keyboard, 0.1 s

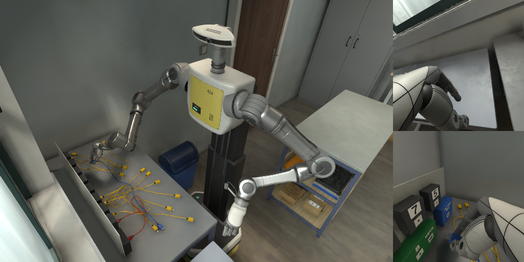R -559 1022 1018, -39 84 -37, -71 -2 70, 4, tips 16 37 134, 17 64 136, 7 49 68, -11 47 60. L 180 1028 612, -17 98 5, 30 0 95, 18, tips 15 -27 135, 16 -75 136, 7 -47 80, -11 -43 72. Base. Camera 1146, 3 61 79, 100 -4 0

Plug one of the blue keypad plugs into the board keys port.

R> a12 f17 s4 e1 x4 L> x1
